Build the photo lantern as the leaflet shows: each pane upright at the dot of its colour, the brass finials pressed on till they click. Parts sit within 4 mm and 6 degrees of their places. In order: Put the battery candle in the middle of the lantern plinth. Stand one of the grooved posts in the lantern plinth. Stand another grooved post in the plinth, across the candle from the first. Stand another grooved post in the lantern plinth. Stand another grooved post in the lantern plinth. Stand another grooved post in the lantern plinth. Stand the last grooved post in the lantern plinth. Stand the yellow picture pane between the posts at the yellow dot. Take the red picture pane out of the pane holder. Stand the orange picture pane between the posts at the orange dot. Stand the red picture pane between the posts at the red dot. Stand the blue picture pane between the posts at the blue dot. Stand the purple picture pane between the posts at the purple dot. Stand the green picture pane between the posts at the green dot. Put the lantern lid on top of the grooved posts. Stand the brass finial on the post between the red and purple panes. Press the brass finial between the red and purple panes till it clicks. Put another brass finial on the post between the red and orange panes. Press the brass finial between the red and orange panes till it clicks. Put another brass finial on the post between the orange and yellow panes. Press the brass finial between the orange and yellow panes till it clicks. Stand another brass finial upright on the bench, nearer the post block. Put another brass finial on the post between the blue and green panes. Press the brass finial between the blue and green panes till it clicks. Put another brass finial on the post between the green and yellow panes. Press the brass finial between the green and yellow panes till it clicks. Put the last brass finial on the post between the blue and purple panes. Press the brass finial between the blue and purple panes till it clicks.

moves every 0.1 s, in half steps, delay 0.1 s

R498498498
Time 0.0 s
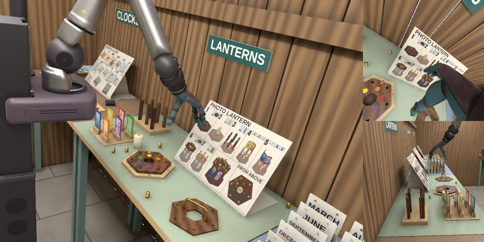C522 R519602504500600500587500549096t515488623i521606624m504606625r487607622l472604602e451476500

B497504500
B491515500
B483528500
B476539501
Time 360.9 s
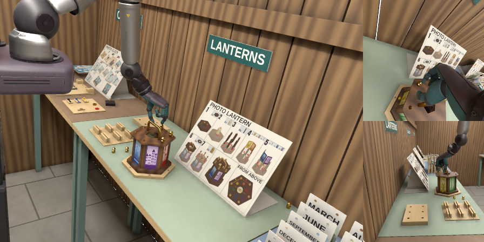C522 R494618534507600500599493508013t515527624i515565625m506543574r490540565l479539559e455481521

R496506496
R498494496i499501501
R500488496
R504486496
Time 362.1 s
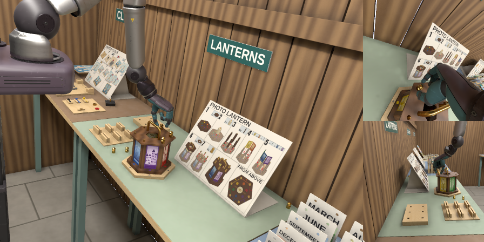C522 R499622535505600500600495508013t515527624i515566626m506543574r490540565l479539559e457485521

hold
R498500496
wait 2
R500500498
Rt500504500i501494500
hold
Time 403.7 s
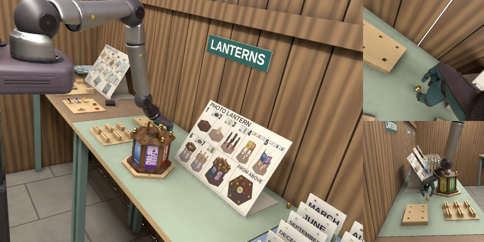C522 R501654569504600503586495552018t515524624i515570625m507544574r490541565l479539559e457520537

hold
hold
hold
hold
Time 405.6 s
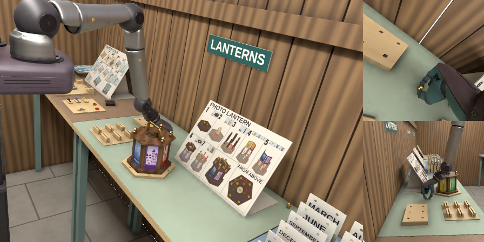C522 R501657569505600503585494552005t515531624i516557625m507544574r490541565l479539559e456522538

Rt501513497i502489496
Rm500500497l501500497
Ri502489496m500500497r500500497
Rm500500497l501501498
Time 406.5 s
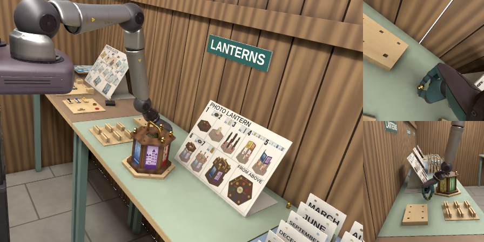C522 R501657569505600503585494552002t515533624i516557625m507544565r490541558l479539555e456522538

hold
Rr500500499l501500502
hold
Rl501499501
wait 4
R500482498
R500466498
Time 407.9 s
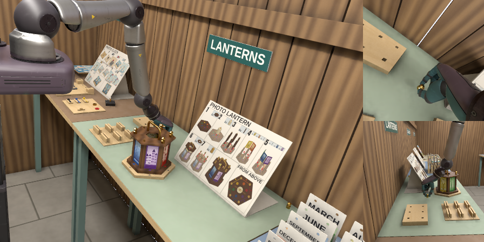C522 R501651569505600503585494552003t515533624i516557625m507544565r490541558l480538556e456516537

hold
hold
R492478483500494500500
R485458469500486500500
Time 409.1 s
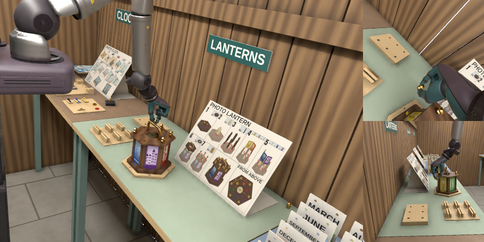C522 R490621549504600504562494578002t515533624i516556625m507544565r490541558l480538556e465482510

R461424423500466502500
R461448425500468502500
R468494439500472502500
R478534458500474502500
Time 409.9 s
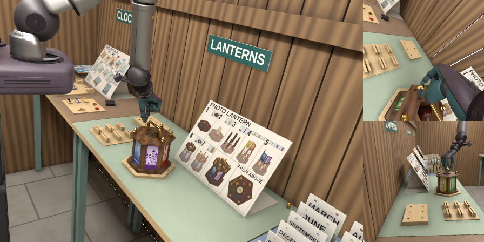C522 R482618533503600505535495593002t515533624i516556625m507544565r490541558l480538556e473481493

hold
hold
hold
R500502498
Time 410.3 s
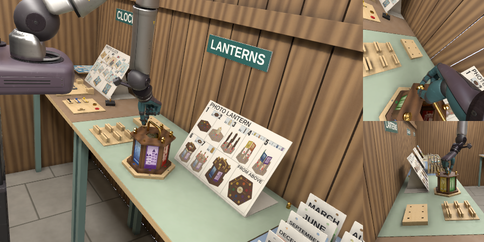C522 R482619533503600505535495593002t515533624i516556625m507544565r490541558l480538556e473482493

hold
R500504498
R500504498
R498508498
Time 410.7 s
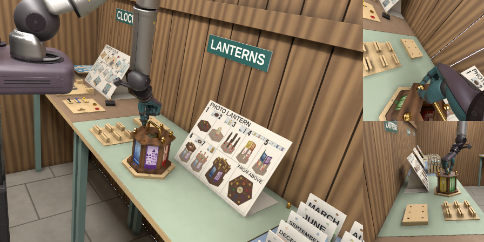C522 R482620533502600505535495593002t515533624i516556625m507544565r490541558l480538556e474482493

R498510498
R498510498
R498508498
hold
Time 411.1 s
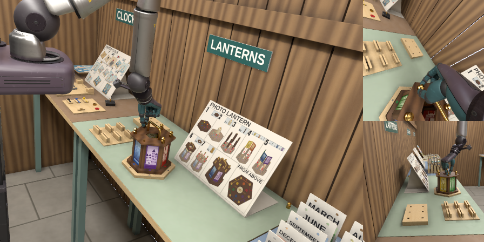C522 R482621533502600505535495593002t515533624i516556625m507544565r490541558l480538556e474484493

R498502498
hold
hold
hold
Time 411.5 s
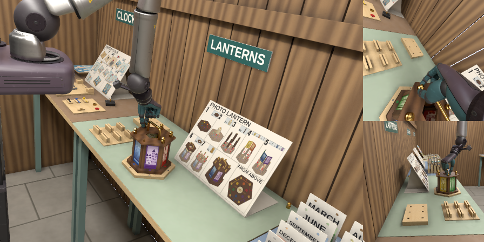C522 R482622533503600505535495593002t515533624i516556625m507544565r490541558l480538556e475485494

Rt501505499i501494498l500500501
Rt501500500i500499500l500500501
Rt500498500i500502500l501500500
Rt500496500i500504500l501500500
Rt500495500i499508500m500500502r500500502l500500501
Ri499508500
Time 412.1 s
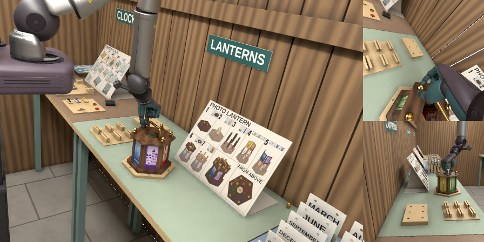C522 R482622533502600505535495593007t515530624i516559625m507544565r490541558l479538556e475485494

Rt500498500m500498504r500499506l500501503
Rm500498504
R500494498m500499504r500500504l500501501
R498486498r500500502l500501501
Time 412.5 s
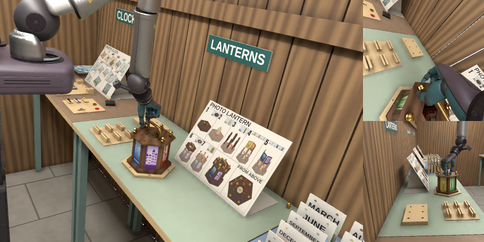C522 R482622533503600505535495593013t515527624i515566625m507542570r490540564l479539559e475484494

R497476494m499500502r500500502
R495470486m499500502
R492472479
R489478473500500502500m500501502
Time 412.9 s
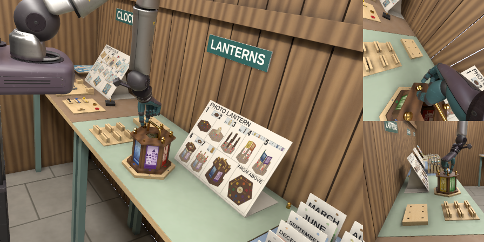C522 R481617531503600505535495593013t515527624i515567625m506542573r490540566l479539560e473480491

R490488475
R492498483
R495506488
R497512494
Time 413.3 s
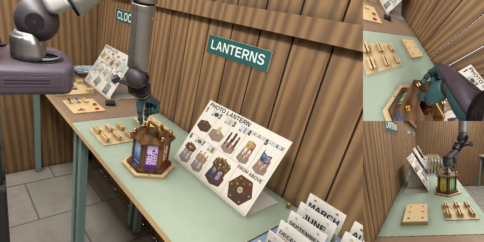C522 R480616528502600505535495593013t515527624i515567625m506543574r490540566l479539560e473479489

R498516496
R498520498
R498522496i499500501
R497520494
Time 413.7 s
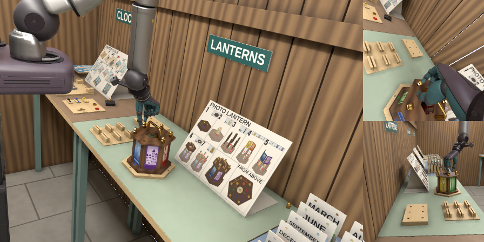C522 R480618528502600506535493593012t515527624i516565624m506543574r490540566l479539560e474481489

R497512494
R497500494i499503502e493496509
R498492496
R498488500
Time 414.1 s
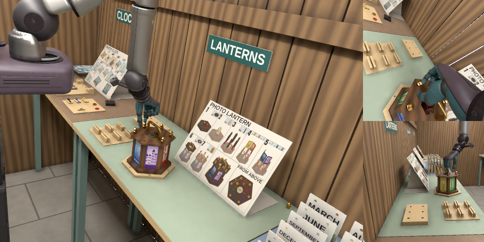C522 R480617528502600506535494593013t515527624i515566626m506543574r490540566l479539560e473480490

R501490506
R503494516
R508506519i500499499
R508518523
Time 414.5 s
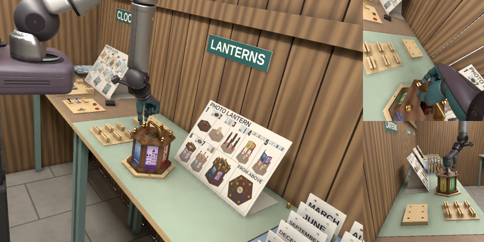C522 R481617530502600505535495593014t515527624i515567626m506543574r490540566l479539560e472479491

R506526518
R503526510
R500522502
R500514498
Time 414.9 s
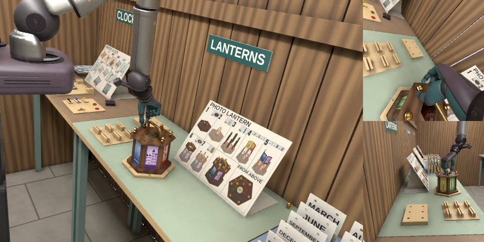C522 R482621533502600505535495593013t515527624i515566625m506543574r490540566l479539560e474484494

hold
hold
hold
Rt500505500i500495500
hold
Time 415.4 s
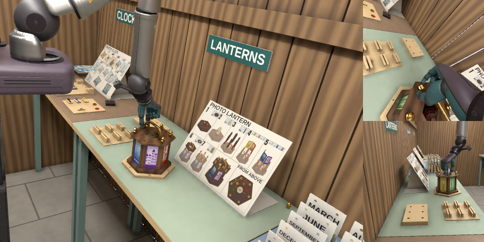C522 R482622533502600505535495594013t515527624i515566625m506543574r490540566l479539560e475485494

R498500498t500505500i500495500
Rt500504500i501494500
Rt500504500i501495500
Rt500504500i501494500
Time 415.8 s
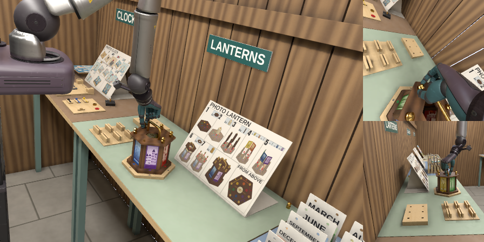C522 R482622533502600505535495594004t515533625i516559626m506543574r490540566l479539560e475485494

Rt500503499i500496499
Rt501508497i501491496m500500498r500500498l500500498
Rt501514495i502486494m500500497r500500497l501500497
Rt502514495m500500497
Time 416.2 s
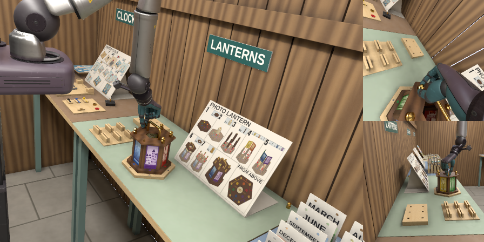C522 R482622533502600505535495594002t515534624i516557625m506543572r490540564l479539558e475485494

Rt501514495m500500497r500500497l501501497
Rm500500497r500500497
Rm500500497l500500498
Rm500500497r500500497l500500498
hold
Rt502513496m500500497r500501497l500501498
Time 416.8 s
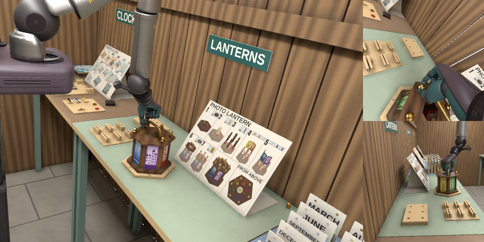C522 R482622533502600505535495593002t515534624i516557625m506544566r490540558l479541553e475485494

hold
Rm500500497l500501498
hold
R498498498t502514496m500501498r499501499
R498494498
R498492498
R498490498r500502499l500501499
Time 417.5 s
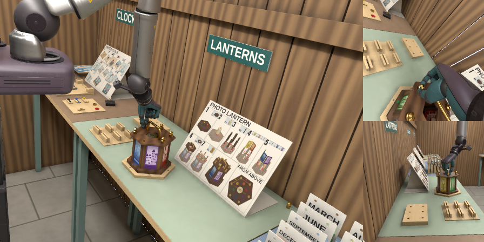C522 R482622533502600505535495593002t515534624i516557625m506545563r490542556l478541552e474484494

hold
hold
hold
hold
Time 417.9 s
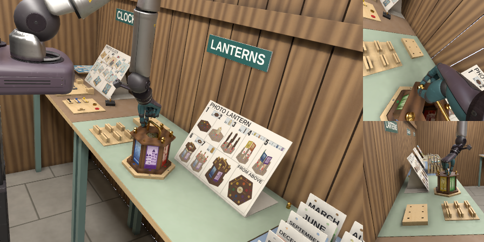C522 R482621532502600505535495593002t515534624i516557625m506545563r490543556l478542551e474484494

R500502498t501507498i501493498
R500506498t500501500i500499500
Rt500498500i500502500
R498498498t500496500i500504500
R498480498t500491500i499510500m500500502r500499502l500499501
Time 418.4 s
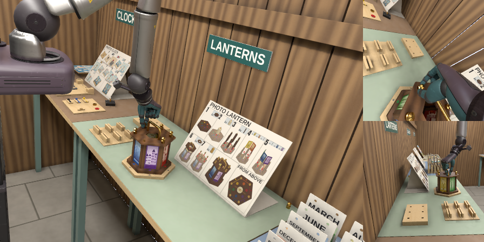C522 R482622533502600505535495594005t515532624i516559626m506545563r490543556l478542551e475485494

R498458498t500491500i499511500m500501504r500496504l501497503
R498432498t500495500i499507500m500500505r500499505l501498506
R498414498m500497505r500499503l501499504
R500412496m500498505r500501505l500500502
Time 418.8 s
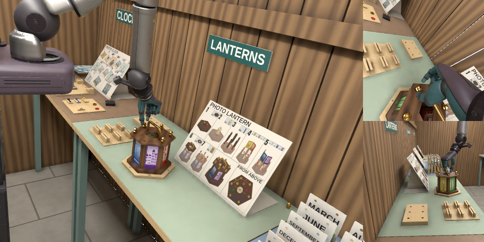C522 R482612533502600505535495593018t515524624i515570626m507544568r490541560l479540556e469475490

R500424498m500499504l500500502
R500452496m500501503
R498478498500500500500m500500502r500500502
R498494498m500500502l500500502
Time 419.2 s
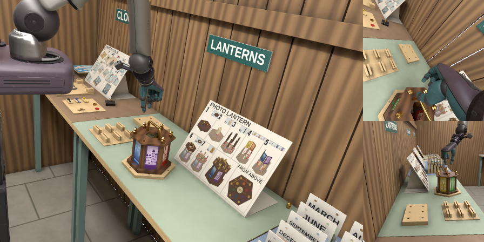C522 R482603532502600505535495593017t515524624i515570626m507543573r490541564l478540557e463467485

hold
Rr500499501
hold
Rl501499501 B500498500
B501492500
